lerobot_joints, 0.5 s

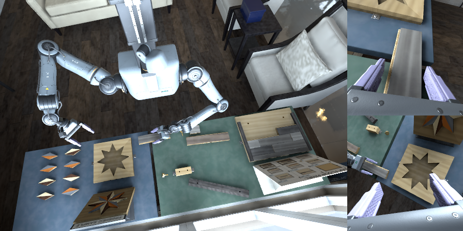R joints 49 134 -50 131 -40 44 -90, 293 -436 342, 35 45 -82, 56 -80 -20, 94. L joints 22 37 -69 119 -36 -24 -145, 257 -73 22, 3 -79 -61, -100 -4 0, 79. Torso joints 434. Base. Camera 692 48 1331, -41 4 -91, 17 98 -4
{"right_j1.pos": 48.5, "right_j2.pos": 134.3, "right_j3.pos": -49.7, "right_j4.pos": 131.4, "right_j5.pos": -39.7, "right_j6.pos": 44.2, "right_j7.pos": -89.5, "right_grip.pos": 100, "left_j1.pos": 21.6, "left_j2.pos": 36.8, "left_j3.pos": -68.7, "left_j4.pos": 119.3, "left_j5.pos": -36.3, "left_j6.pos": -23.9, "left_j7.pos": -144.8, "left_grip.pos": 84, "t1.pos": 434.0, "forward.pos": 0.0, "left.pos": 0.0, "turn_left.pos": 0.0}

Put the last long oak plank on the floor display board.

{"right_j1.pos": 48.5, "right_j2.pos": 134.3, "right_j3.pos": -49.8, "right_j4.pos": 131.4, "right_j5.pos": -39.7, "right_j6.pos": 44.2, "right_j7.pos": -89.6, "right_grip.pos": 100, "left_j1.pos": 21.4, "left_j2.pos": 36.9, "left_j3.pos": -68.8, "left_j4.pos": 119.1, "left_j5.pos": -36.0, "left_j6.pos": -23.8, "left_j7.pos": -145.2, "left_grip.pos": 41, "t1.pos": 434.0, "forward.pos": 0.1, "left.pos": 0.0, "turn_left.pos": 0.0}
